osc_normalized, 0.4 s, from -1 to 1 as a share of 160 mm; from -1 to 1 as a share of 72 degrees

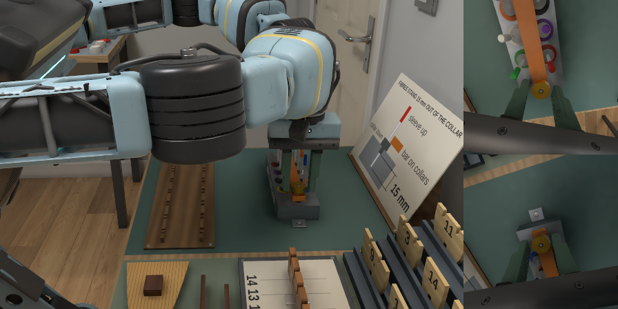R 562 -21 905, -1 -1 -100, -100 5 1, 33. L 564 156 903, -1 -1 -100, -91 42 1, 33. Base. Camera 417 -711 1303, 4 90 -44, 100 -4 0

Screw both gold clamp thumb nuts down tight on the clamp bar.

[0.004, 0.001, 0.129, 0.000, 0.000, 0.000, 0.41, 0.001, 0.002, 0.127, 0.000, 0.000, 0.000, 0.41, 0.000, 0.000, 0.000]
